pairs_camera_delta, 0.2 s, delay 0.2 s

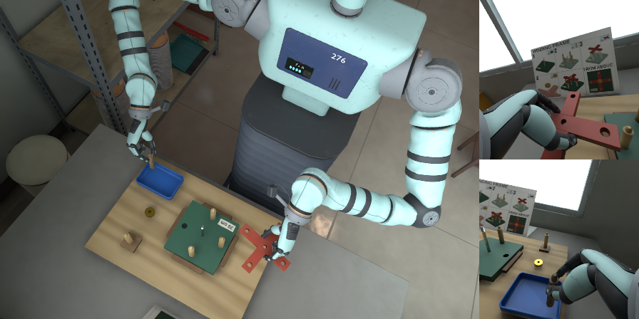R -261 -10 1005, 34 72 61, -65 64 -40, 5, tips 13 26 104, 14 51 105, 5 36 57. L 66 221 875, -55 42 72, -7 -89 46, 25, tips 13 -12 105, 12 -63 106, 5 -37 56. Base. Camera 1041, 10 -46 -88

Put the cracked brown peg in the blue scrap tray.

R: position x=-7 y=+6 z=+13 rotation rx=+0.1 ry=-0.6 rz=+0.3 grip=-5 thumb thumb_x=+0 thumb_y=+4 thumb_z=-1 index index_x=+0 index_y=-5 index_z=-1 middle middle_x=+0 middle_y=+0 middle_z=+0 | L: position x=+0 y=+0 z=+0 grip=-15 thumb thumb_x=+0 thumb_y=-5 thumb_z=+0 index index_x=+1 index_y=+5 index_z=-1 middle middle_x=+0 middle_y=+0 middle_z=+0 | base forward=+0 left=+0 turn_left=+0.0
